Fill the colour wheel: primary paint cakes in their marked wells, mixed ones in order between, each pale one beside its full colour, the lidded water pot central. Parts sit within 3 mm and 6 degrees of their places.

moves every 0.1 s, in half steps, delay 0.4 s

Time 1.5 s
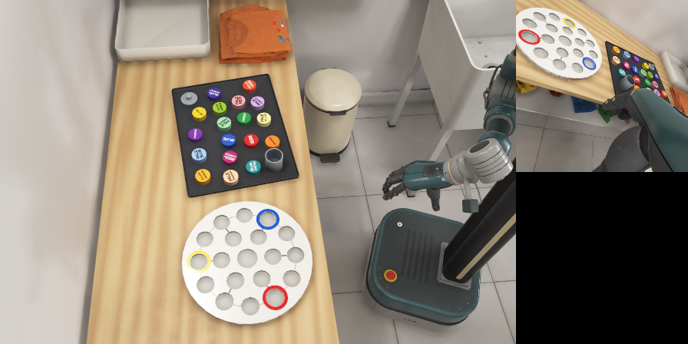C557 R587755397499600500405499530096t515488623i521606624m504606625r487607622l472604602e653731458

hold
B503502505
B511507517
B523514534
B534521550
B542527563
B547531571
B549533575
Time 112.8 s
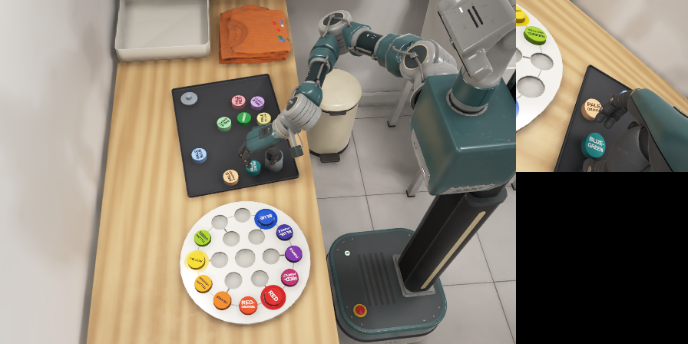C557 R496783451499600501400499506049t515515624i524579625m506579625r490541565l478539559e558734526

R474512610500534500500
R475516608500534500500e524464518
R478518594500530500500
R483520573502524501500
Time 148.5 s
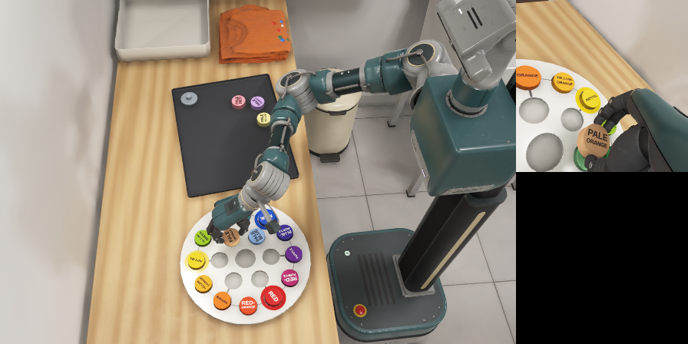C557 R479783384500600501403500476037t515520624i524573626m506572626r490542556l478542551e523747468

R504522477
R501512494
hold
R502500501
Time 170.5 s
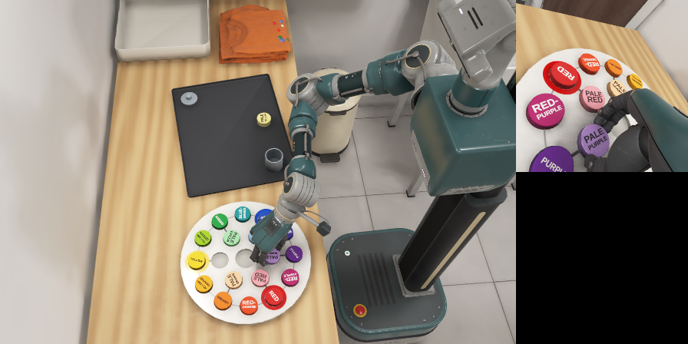C557 R504797382499600500422500437037t515520624i524572625m507571625r490543556l478542551e533756481

Rt500501500i500500501m500500501
Rt500499500i500501500m500501500
R504500498t500499500i500502500m500502500
R504494498t500499500m500503500
R503486499t500498500i500503500m500503500e493488500
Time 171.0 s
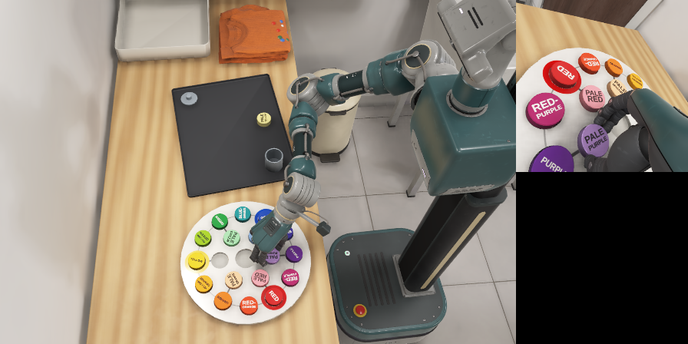C557 R504798382499600500422500437038t515519624i524573626m507571626r490543556l478542551e533756481

R501470503t500496500i500504500m500507500r500498504l500499503
R501458514502502501500t500498500m500505500r500499503
R500454544500508500500r500498507l501498506
R499458578500514500500l501499503
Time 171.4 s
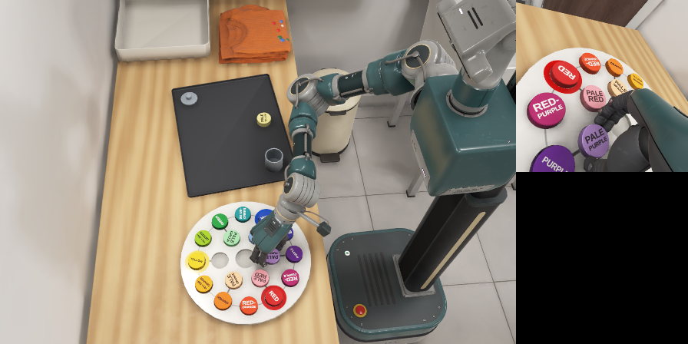C557 R504797382499600501422500437043t515517624i524575626m506574626r490543556l478542551e532755480

R498468605500518500500r500500504l500500503
R500474613502520501500r500500502l500500502e535468596
R498482616503520499500r500500502e541462597
R498486616501520498500e552458599
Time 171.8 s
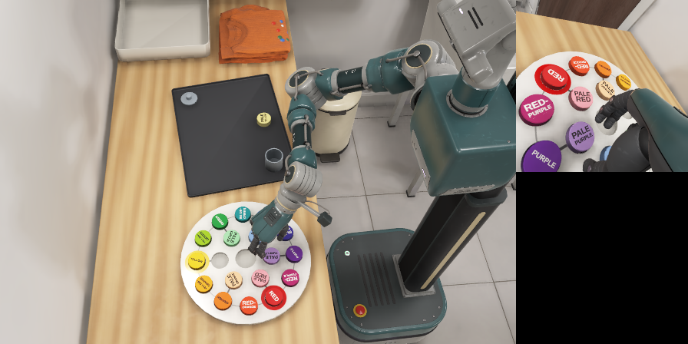C557 R503788390499600500419500441049t515515624i524578626m507579626r490541563l478540556e532751488

R498490616501520498500r500500501l501500501e561456599
R499492617500520500500
R498492619502520501500
R498494619502520501500l500499501
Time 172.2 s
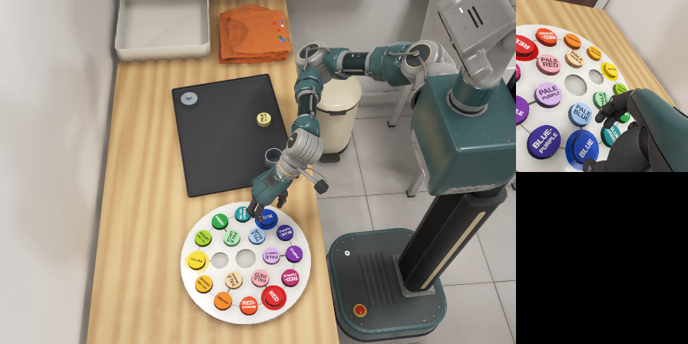C557 R503784414499600501412500453049t515515624i524578626m507579626r490541565l478540558e541745507

R498496616500520500500
R498500616501520498500
R498502616501520498500
R497502618500520500500
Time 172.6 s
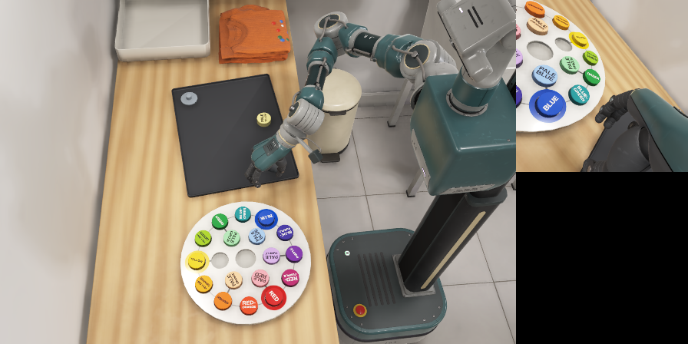C557 R502783438499600501406500466049t515515624i524578626m506579626r490541566l479540559e555734525

R498504619500520500500
R498508619502522501500
R498512616502522501500
R497518614500520500500
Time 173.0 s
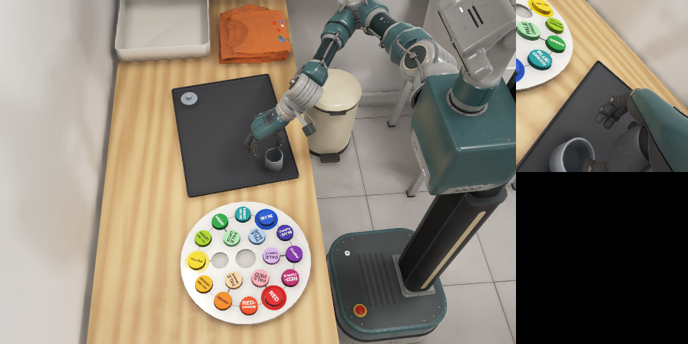C557 R501783462500600500402500479049t515515624i524578626m506579626r490541566l478539560e571720536

R499522598500516500500
R499524578500514500500
R500524548
R499520525
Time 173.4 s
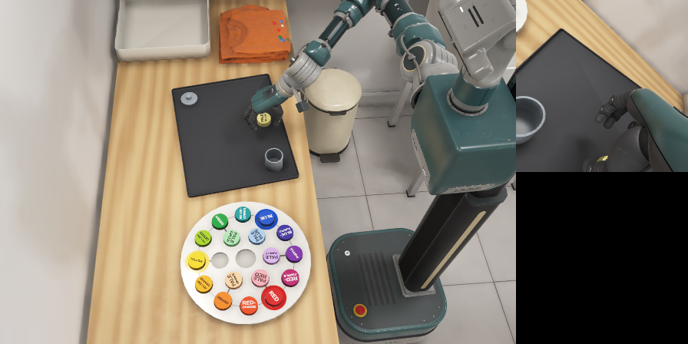C557 R500786486500600501400500494049t515515624i524578626m506579626r490541566l478539560e582706540

R501512505502502501500
R503504499
hold
hold
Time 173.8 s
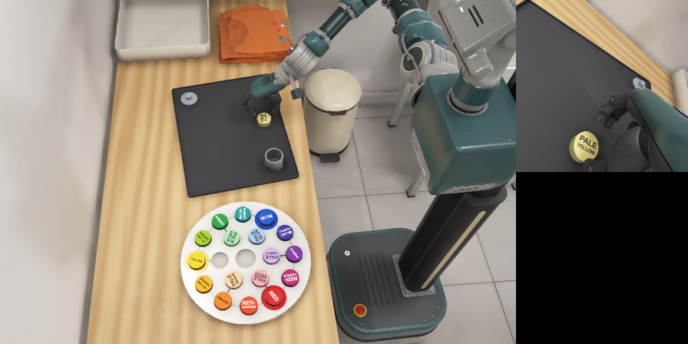C557 R500790498500600500400500500049t515515624i524578626m506579626r490541566l478539560e585702541

hold
R501518498
R501534498
R503538499
R503526499
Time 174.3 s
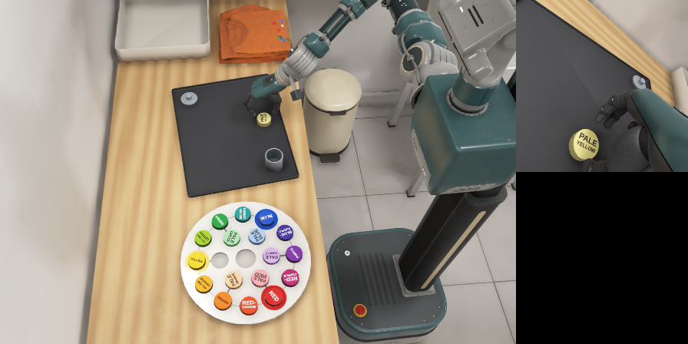C557 R500791498499600501400499501049t515515624i524578626m506579626r490541566l478539560e585703541

R503514499500500500500
hold
hold
R502498497
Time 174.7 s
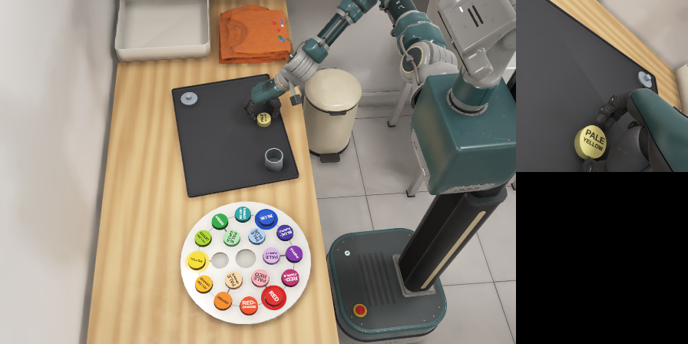C557 R500798499499600501400499501049t515515624i524578626m506579626r490541566l478539560e583706540

hold
Rt500505500i500494500m500494500
R501500498
R501502498t500505500i500494500m500494500
Rt500499500m500494500
R503502499t500499500i500499500m500494500
R503504499t501506499i499497499m500498499
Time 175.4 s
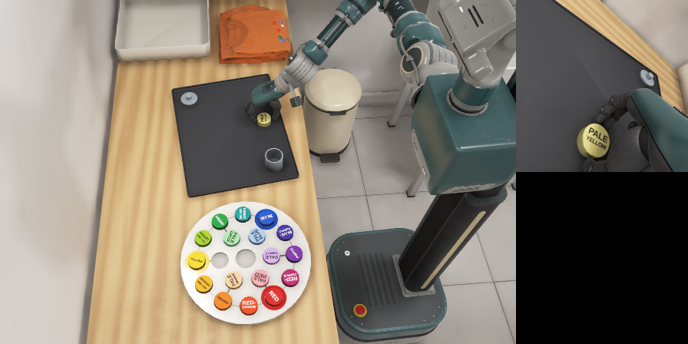C557 R500798498500600501400500501043t515517625i524575626m506576626r490541566l478539560e582707540

R503492499t501513498i499495499m500498498r500500497l501501498
R502472497t501513498
R497454482500496500500m500497499r500500497l501501497
R491450456500492500500t501510499i499494499m500496499r500500497
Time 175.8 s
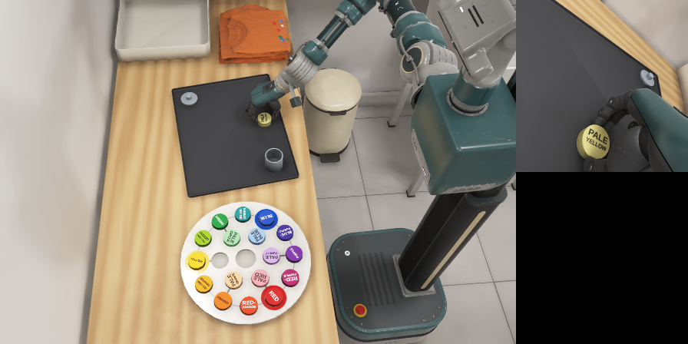C557 R500799498500600501400500501040t515516625i524572626m506570626r490541566l478539560e582707540

R485456427500486500500l500500498
R477464404500480500500i499493499r500500497l500500498
R473474390500478500500t501512498m500495499l500500498
R472478385500478500500t501514497i499492498m500494498r500501497l500501498e437564478
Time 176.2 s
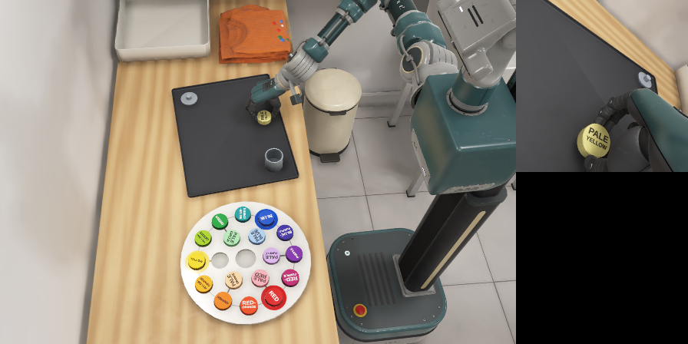C557 R500793496500600501400500499038t515519624i524573626m507571625r490541562l479540557e583705540

R474482384500478500500t501512498i500493499m500495499l500501498e429558471
R473484386499476502500t500510499i500494499m500496499r500501498l500501498e427558463
R473488386499476502500r500501498l500501498e427564454
R473490386500478500500e424558447
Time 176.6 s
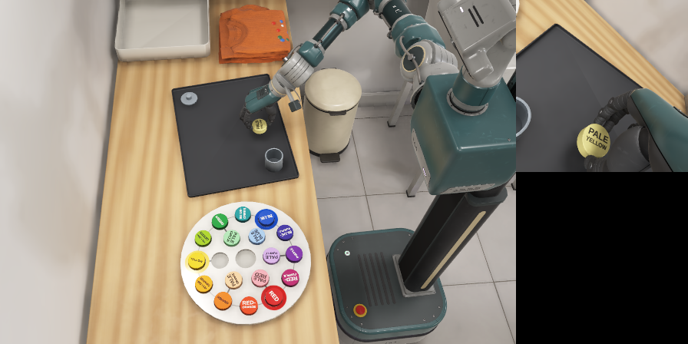C557 R495787477500600501401500486037t515519624i524572626m507571625r490541559l479540554e573717537

R473492386500478500500t501510498r500501499
R473494383500478500500
R473494383499476502500
R474496384499476502500
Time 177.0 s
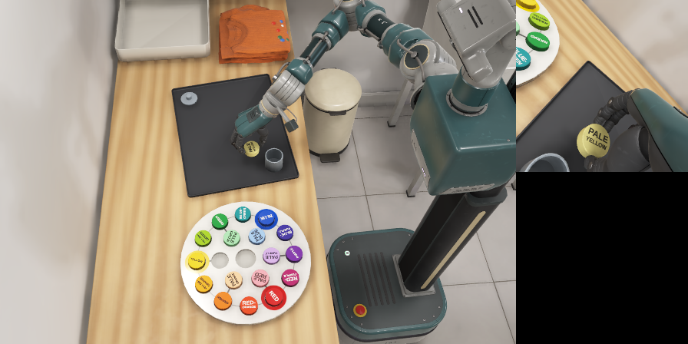C557 R489784454500600500405500470038t514519625i524572626m507571625r490542557l478542552e558729528

R473498386499478502500
R473500386500478500500e433518416
R472502385500478500500
R472504385499476502500t501512498i499493498m499495498
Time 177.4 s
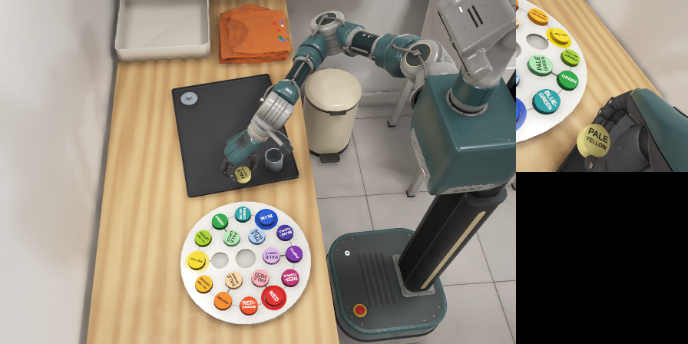C557 R483783431500600501411500455038t515519624i524572626m507571625r490543556l478542551e543738514

R473508386499476502500t502514497i499492498
R473510386499478502500m500494498
R476516394500480500500
R480522410499482502500
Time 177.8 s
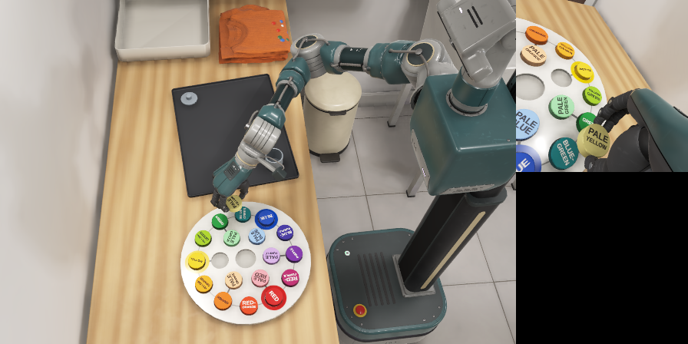C557 R477783408501600501419501442038t515519624i524572626m507571625r490543556l478542551e530741496

R486522439499488502500
R495522465499494502500
R497516485
Rt501510499i499494499m499497500
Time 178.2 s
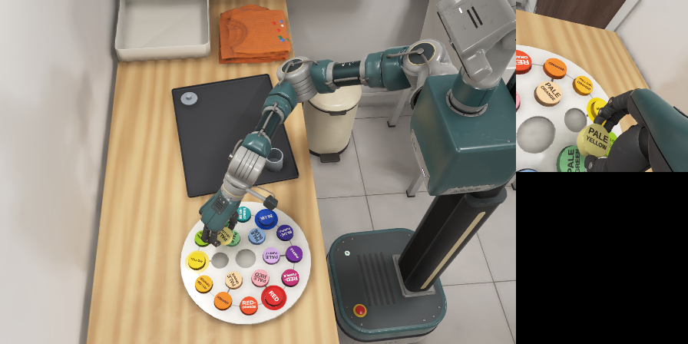C557 R472786386501600501429501430037t515519624i524572625m507571625r490543556l478542551e523743477

R501500498
Rm500497499
hold
R503502499
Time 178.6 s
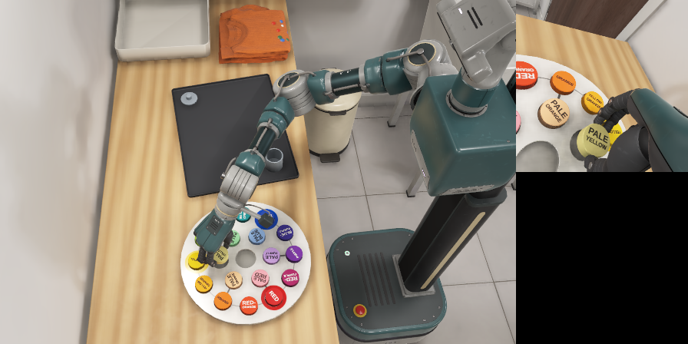C557 R470790379500600501432500427037t515519624i524572625m507571625r490543556l478542551e522744473

R503514499
R501526498e501504498
R501530498
R501524498
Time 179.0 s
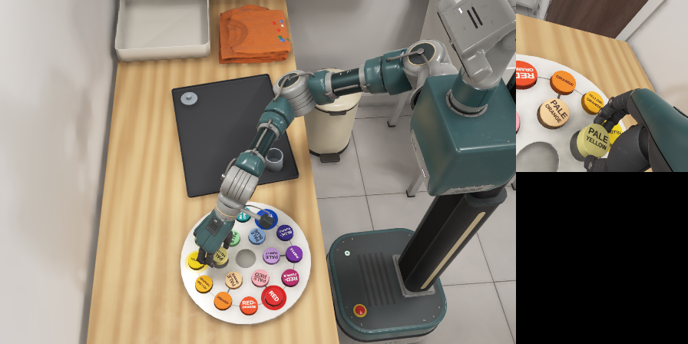C557 R470790379500600501432500427038t515519624i524572625m506571625r490543556l478542551e523744473

R503518499
R503514499
R503508499
hold
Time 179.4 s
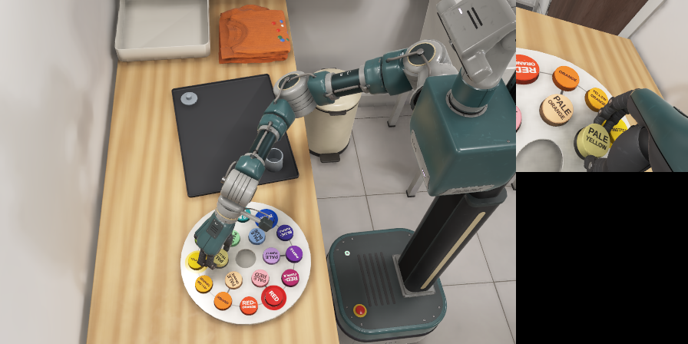C557 R470795380500600501432500427038t515519624i524572625m506571625r490543556l478542551e523746472

hold
hold
Rt500508499i499495500m500498500
Rt500503500i500498500m500499500
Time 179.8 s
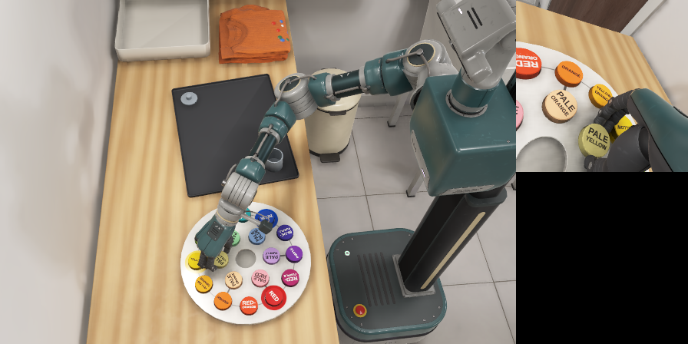C557 R470798380500600501432500427038t515519624i524572625m506571625r490543556l478542551e524746472

Rt500499500i500501500m500501500
Rt500499500
R501496498t500498500i500502500m500502500
R503488499t500497500i500503500m500503500
R502470501t500494500i500506500m500507500r500499501l500499501
R507456508t500494500i500508500m500509500r500497503l500500503
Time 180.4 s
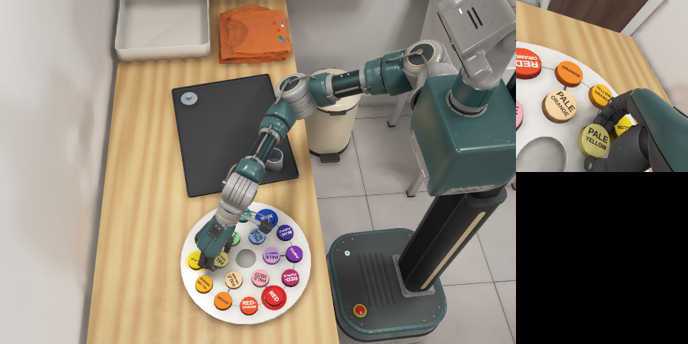C557 R470797380500600501432500427040t515518625i524573626m506572626r490543556l478542551e524746472

R517448531500502500500r500498506l500499504
R531450559500504500500
R542456584500506500500i499501500r500500503l501498504
R547464594501506498500r500500502
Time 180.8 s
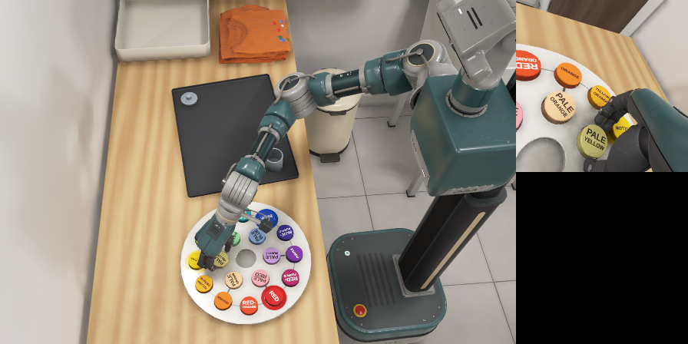C557 R470794380500600501432500427049t515513625i524578626m506578626r490542557l478541552e523745474

R550470598501508498500r500500502l501499503e536478597
R552476599501508498500r500500502
R552482599500508500500r500500502
R552484599500506500500r500500502l500500501
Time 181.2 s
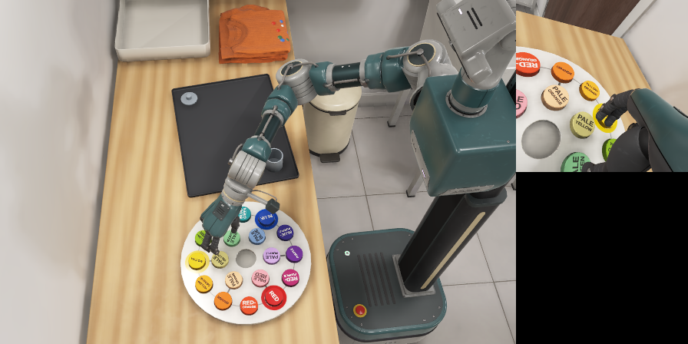C557 R476785393499600500430500429057t515510625i524583626m506583626r490540562l478540557e527742489

R551486601503506499500
R551490601503508499500
R551494601501508498500
R552498599501508498500
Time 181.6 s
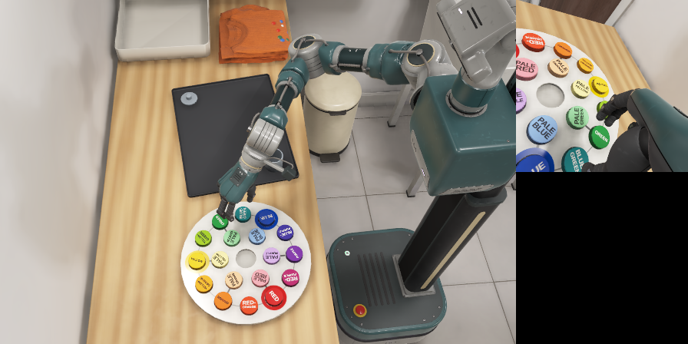C557 R486780413499600500426500433057t515510625i523583626m506583626r490540565l479539559e538738509

R551502601500508500500
R549508595500506500500
R542516584500506500500
R534522566501504498500
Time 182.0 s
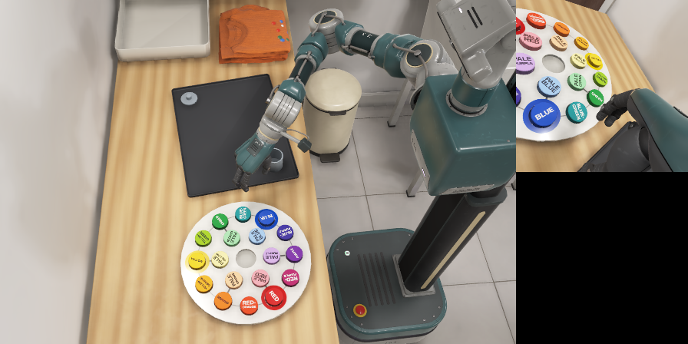C557 R496779434500600501422500437057t515510625i523583626m506583626r490540566l479539560e554730526

R521524540501504498500
R512522519
hold
hold
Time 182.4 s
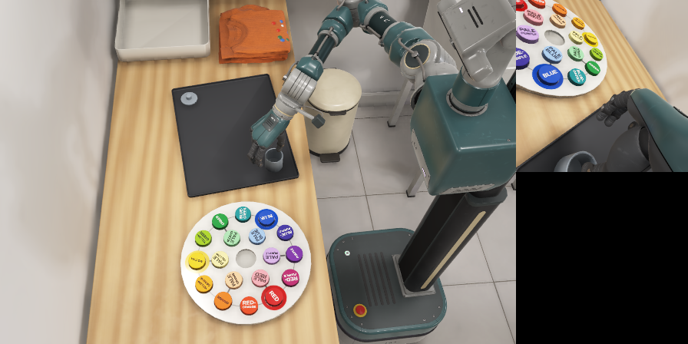C557 R505781452499600500419499441057t515510625i523583626m506583626r490540566l479539560e570718536

R501500498
hold
hold
R503516499
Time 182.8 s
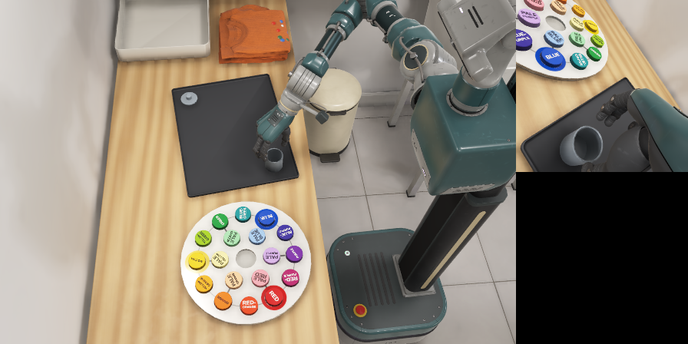C557 R507784456500600501419500442057t515510625i523583626m506583626r490540566l479539560e572717537

R503534499
R502540497
R500534496
R502526497
R503518499
R503508499
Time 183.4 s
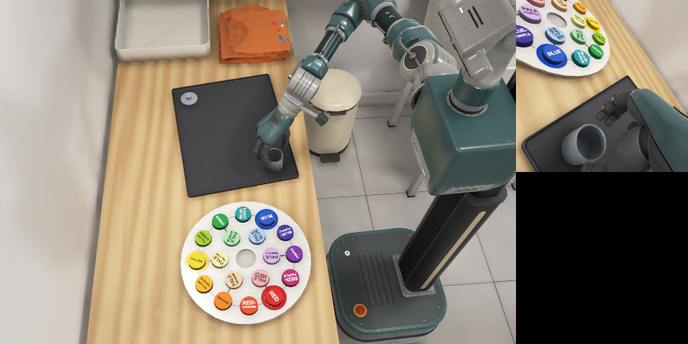C557 R507789457500600501419501442057t515510625i523583626m506583626r490540566l479539560e572719536

hold
hold
hold
R501500498t500505500i500496500m500495500
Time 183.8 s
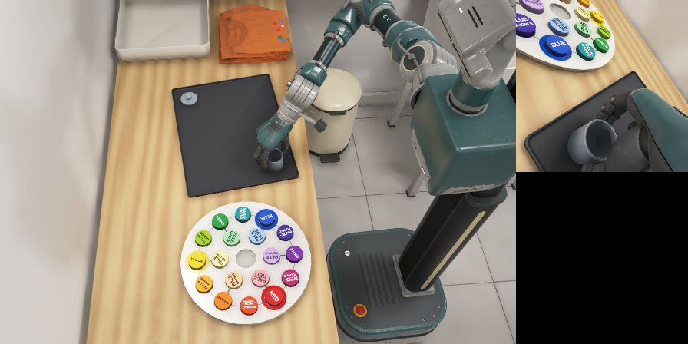C557 R507794456500600501419500442057t515510625i523583626m506583626r490540566l479539560e571721536

R501502498
Ri500496500m500495500
R504502498t500504500i500495500m500495500
R504502498t500504500i500495500m500494500
R501500498t501500500i500499500m500499500
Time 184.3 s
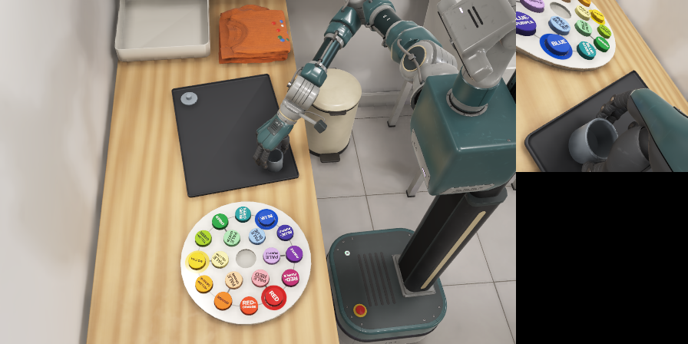C557 R506794456500600501419500442051t515514625i523580626m506579626r490540566l479539560e571721536

R501484498t501506499i500498499m500498499r500500499l500500499
R500466496t501513498i500495499m500496498r500500497l500500497
R497450477t501516498i500493499m500494498l501500497
R490448453t500514498i499493499r500500497e471508490
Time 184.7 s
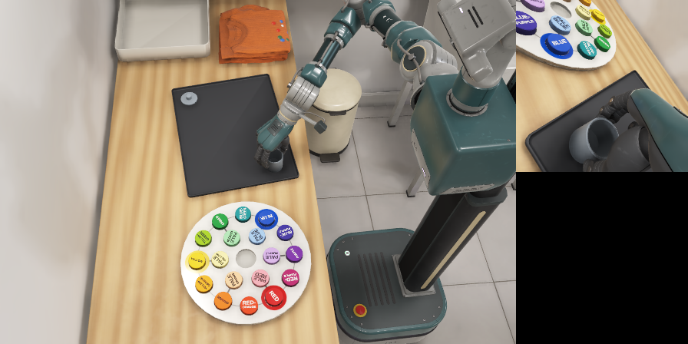C557 R507795456500600501419500442047t515514625i524577626m506576626r490540566l479539560e571721536

R484454424500498500500t501515498i499491499m500492498r500500497l501501498e443530472
R478464406r500500497l501500498
R476474397500498500500r500500497l500500498
R475478396i499492499r500500497l500500498
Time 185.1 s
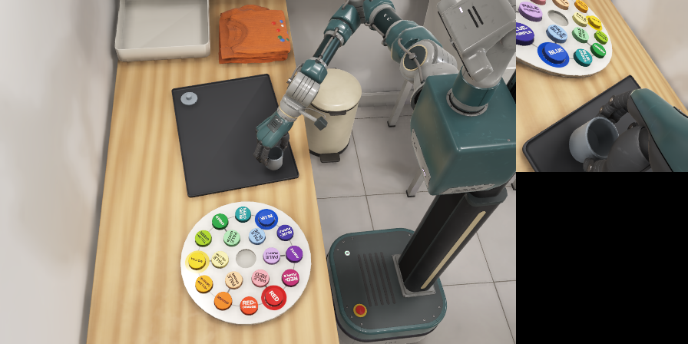C557 R506786452500600501419500442045t515516624i524577625m507576625r490540563l479539557e569721535

R475482396501498503500
R474486393r500501498l500501498
R474492393500496500500
R474496393e430528409
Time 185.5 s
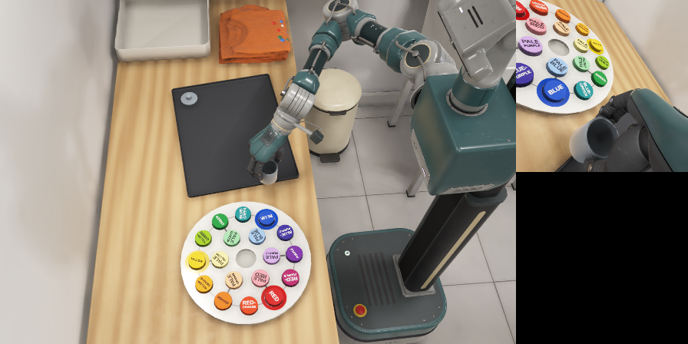C557 R501781433500600501420501441045t515516624i524576625m507575625r491540559l479540554e552732524

R475498396r499501499l500501499e437522409
R476500394499498502500e445520404
R476508394e454520404
R475514396499498502500r500502499
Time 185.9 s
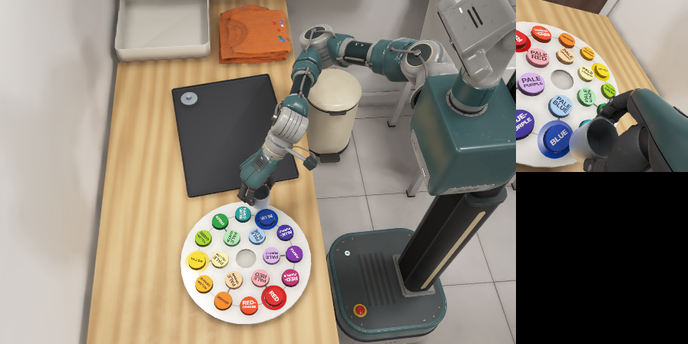C557 R495779412500600501421501439045t515516624i524577625m507575625r491541557l479541552e537740506

R479522412
R484526431
R492524458
R499522478
